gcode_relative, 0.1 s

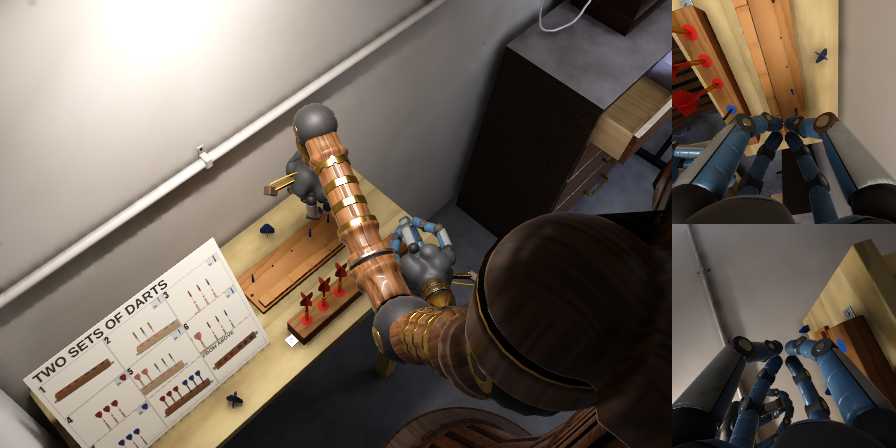R 492 -152 140, 82 -53 -23, 39 80 -45, 14, tips 0 -16 178, 16 0 179, 0 17 179, -17 0 179. L 656 -32 180, 2 -8 -100, 85 52 -3, 13, tips 0 16 178, 16 0 178, 0 -16 178, -16 0 178. Base. Camera 46 575 1431, 37 -40 -84, -70 -71 3

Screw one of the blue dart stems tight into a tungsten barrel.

T1 G91 G1 X3.1 Y-7.7 Z3.6 A9.6 B-2.7 C-6.1 S14.0
T2 G91 G1 X7.1 Y-12.9 Z-19.2 A1.6 B-0.1 C-8.0 S15.4
